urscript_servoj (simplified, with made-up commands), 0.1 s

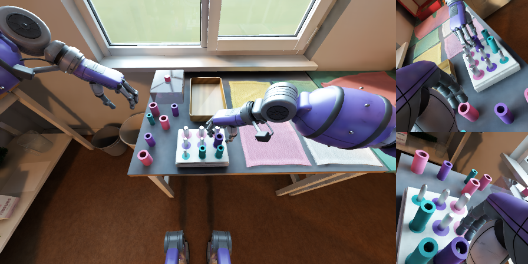R joints 94 55 -77 122 70 -51 6, 440 -78 95, -2 3 -100, 49 87 2, 45, tips 15 17 125, 23 77 126, 6 77 125, -10 40 66. L joints 111 65 -76 93 117 -74 -59, 502 247 191, 0 0 -100, -11 99 0, 47, tips 15 -16 124, 23 -78 125, 6 -78 125, -10 -40 66. Torso joints 345. Base. Head 0 55. Camera 182 0 494, 57 0 -82, 0 -100 0
right: servoj([1.6408, 0.9669, -1.3447, 2.1350, 1.2182, -0.8962, 0.0979])
right: rq_move(134)
right: set_thumb([0.015, 0.017, 0.125])
right: set_index([0.023, 0.077, 0.126])
right: set_middle([0.006, 0.077, 0.125])
right: set_ring([-0.010, 0.040, 0.066])
left: servoj([1.9377, 1.1281, -1.3186, 1.6288, 2.0399, -1.2923, -1.0287])
left: rq_move(130)
left: set_thumb([0.015, -0.016, 0.124])
left: set_index([0.023, -0.078, 0.125])
left: set_middle([0.006, -0.078, 0.125])
left: set_ring([-0.010, -0.040, 0.066])
set_torso([0.345])
set_base([0.000, 0.000, 0.0000])
set_head([-0.0018, 0.9607])

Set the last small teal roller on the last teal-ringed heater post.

right: servoj([1.6783, 0.9747, -1.3169, 2.1578, 1.2641, -0.9383, 0.1067])
right: rq_move(135)
right: set_thumb([0.015, 0.016, 0.125])
right: set_middle([0.006, 0.076, 0.125])
right: set_ring([-0.010, 0.041, 0.065])
left: servoj([1.9255, 1.1151, -1.3246, 1.6207, 2.0124, -1.2466, -0.9814])
left: rq_move(167)
left: set_thumb([0.016, -0.024, 0.123])
left: set_index([0.023, -0.074, 0.125])
left: set_middle([0.006, -0.076, 0.124])
left: set_ring([-0.010, -0.040, 0.064])
set_base([0.000, 0.000, 0.0001])
set_head([-0.0046, 0.9601])
